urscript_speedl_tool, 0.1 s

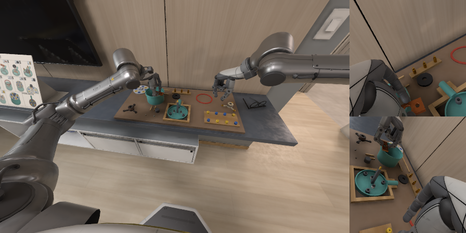R 202 311 436, 0 100 0, -61 0 79, 7, tips 16 34 134, 17 67 135, 6 47 80, -11 44 71. L -87 360 535, 26 96 -6, -25 1 -97, 7, tips 17 -34 123, 18 -68 124, 7 -48 71, -11 -46 63. Base. Head 9 45. Camera 481, 0 71 70, 100 0 0

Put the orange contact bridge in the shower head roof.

speedl(in_tool([0.000, 0.000, 0.000, 0.00, 0.00, 0.00]), a=5) # right
rq_move(239) # right
set_thumb([0.000, 0.000, 0.000]) # right
set_index([0.000, 0.000, 0.000]) # right
set_middle([0.000, 0.000, 0.000]) # right
set_ring([0.000, 0.000, 0.000]) # right
speedl(in_tool([0.221, 0.044, 0.034, 0.08, -0.05, -0.33]), a=5) # left
rq_move(255) # left
set_thumb([0.000, 0.000, 0.000]) # left
set_index([0.000, 0.000, 0.000]) # left
set_middle([0.000, 0.000, 0.000]) # left
set_ring([0.000, 0.000, 0.000]) # left
set_base([0.000, 0.000, 0.00])
set_head([0.00, 0.00])
